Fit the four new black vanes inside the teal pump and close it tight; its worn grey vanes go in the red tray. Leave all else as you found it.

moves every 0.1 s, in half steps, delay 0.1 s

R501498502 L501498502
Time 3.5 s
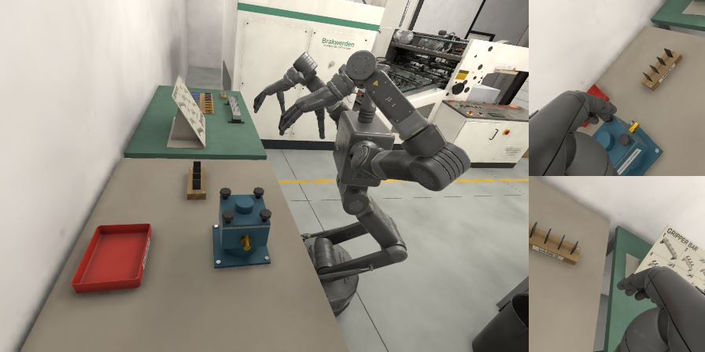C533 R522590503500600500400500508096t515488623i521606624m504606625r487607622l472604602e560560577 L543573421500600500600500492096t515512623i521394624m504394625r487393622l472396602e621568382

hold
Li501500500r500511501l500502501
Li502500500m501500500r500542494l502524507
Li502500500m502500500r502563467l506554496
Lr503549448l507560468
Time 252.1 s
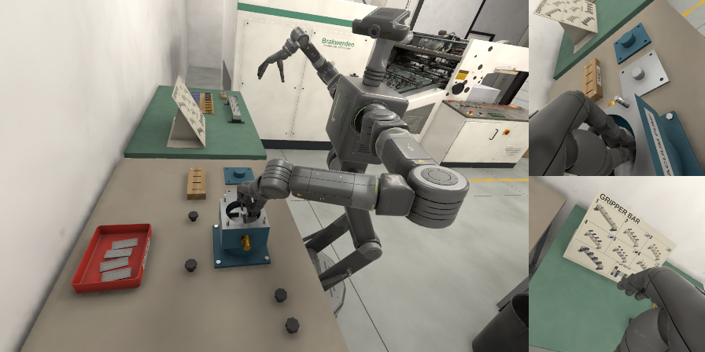C533 R521573579500600500400500501096t515488623i521606624m504606625r487607622l472604602e600564621 L514628391493600501540504408000t515461625i524449626m506445625r490457556l478458551e596567345

Lt500501500i500499500m500499500
Lt500501500
Lt500502499i500498500m500498499
Lt501502500i500496501m500497500
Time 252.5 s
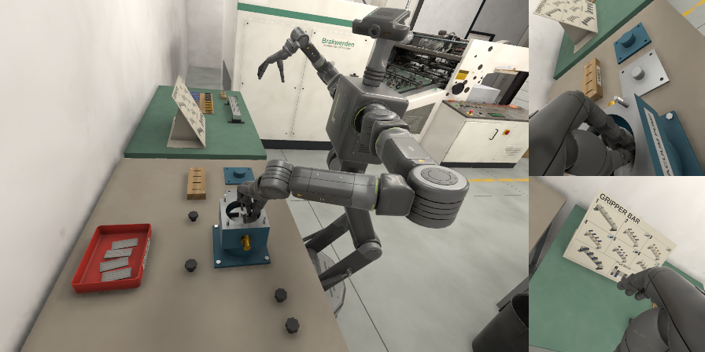C533 R521573580500600500400500501096t515488623i521606624m504606625r487607622l472604602e600564621 L514629391493600501540504408003t514464625i524449626m506444625r490457556l478458551e596567345

Lt501504499i501491500m500494500r500501501l500501501
Lt501504499i500490499r500501502
Lt500502499i500488500m500498500r500502506l501502505
Li500496500m500501500r500501504l500501504
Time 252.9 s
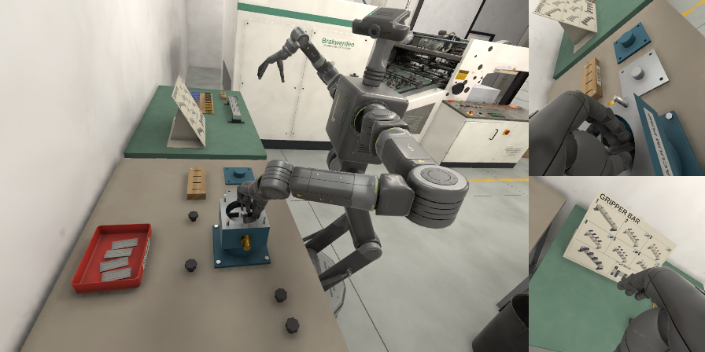C533 R521573580500600500400500501096t515488623i521606624m504606625r487607622l472604602e600564621 L514629391493600501540504408013t515468624i524441625m506438625r490458557l478459552e596567345

L498500501t500499500l500501503
Lr500502503l500500502
Lr500502503
Lr500501503l501500502
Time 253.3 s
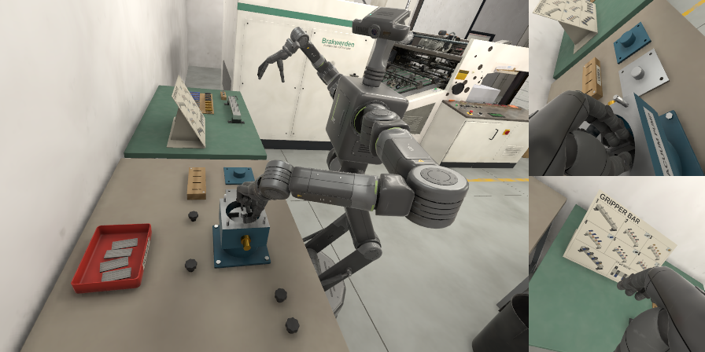C533 R521573580500600500400500501096t515488623i521606624m504606625r487607622l472604602e600564621 L514629391493600501540504408013t515467624i524439626m506440625r490460562l478461556e596567345

hold
L500496500r500499502l500500502
L500486500l500500502
L498474501500498500500
L497450509500494500500
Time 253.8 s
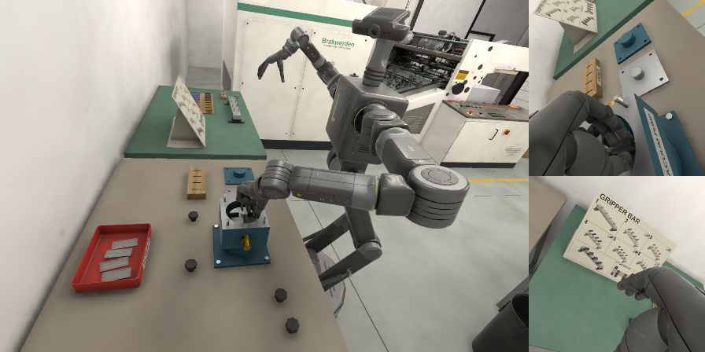C533 R521573579500600500400500501096t515488623i521606624m504606625r487607622l472604602e600564621 L514628391493600501540504408013t515467624i524439626m506440625r490460565l478461559e596567345

L495430523499486498500t500503500i500497499m500497500
L490428549501466496500t500509500i500492499m500491500
L485442574500448494500t500514500i500487500m500486500
L484476583500442494500
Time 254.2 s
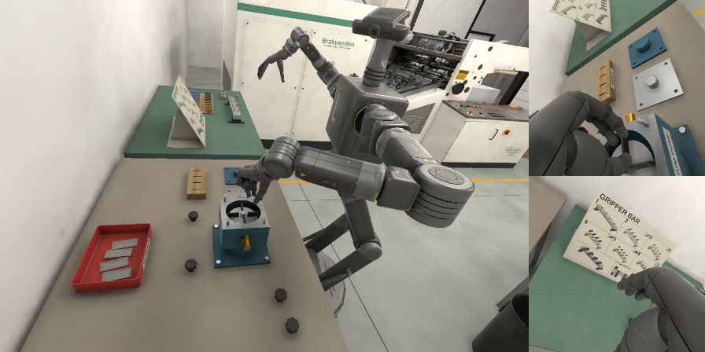C533 R521572579500600500400500501096t515488623i521606624m504606625r487607622l472604602e600564621 L513615396495600500552503414020t515470624i524436625m506436625r490460566l479461559e597566345

L484508583500442494500i500494500
L485528580502442493500
L485542578503442497500i500499500e421508514
L485558578502442499500e405514526
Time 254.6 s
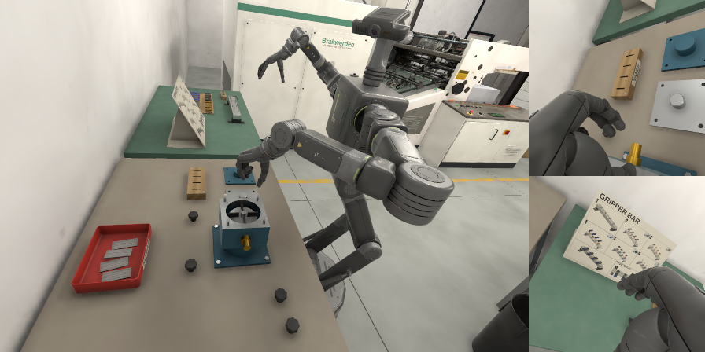C533 R522573580500600500400500501096t515488623i521606624m504606625r487607622l472604602e600564621 L511615414500600499582499443041t515481624i524425625m506425625r490460566l479461559e587567346

L483564579500442500500e389544539
L482580590500434500500e366584567
L481592598501428502500e357602597
L483592587501438504500e384594606
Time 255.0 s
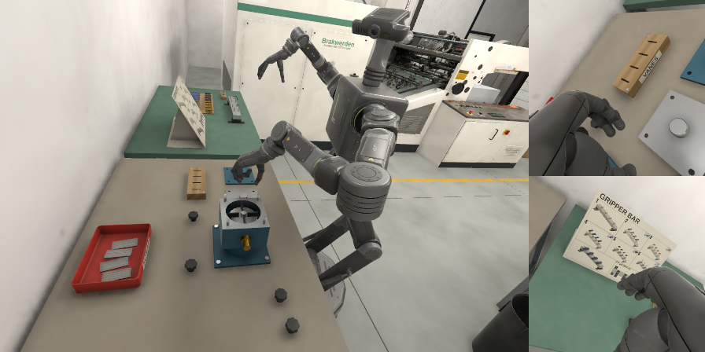C533 R522573580500600500400500501096t515488623i521606624m504606625r487607622l472604602e599564621 L508630432502600499599498484042t515482624i524425625m506425625r490460566l479461559e563577355

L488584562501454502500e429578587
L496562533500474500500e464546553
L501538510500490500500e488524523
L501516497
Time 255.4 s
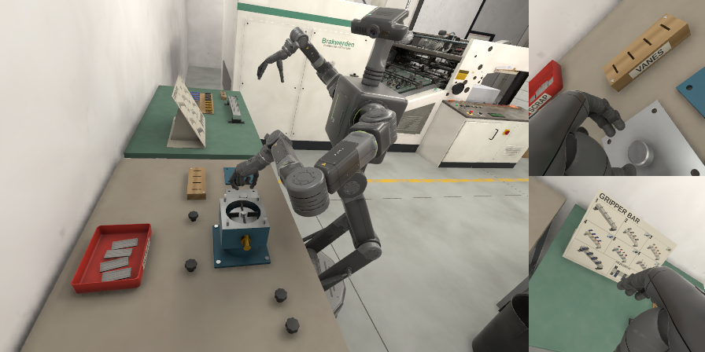C533 R521573580500600500400500501096t515488623i521606624m504606625r487607622l472604602e599564621 L505647447501600500598499519042t515482624i524425625m506425625r490460566l479461559e545593373

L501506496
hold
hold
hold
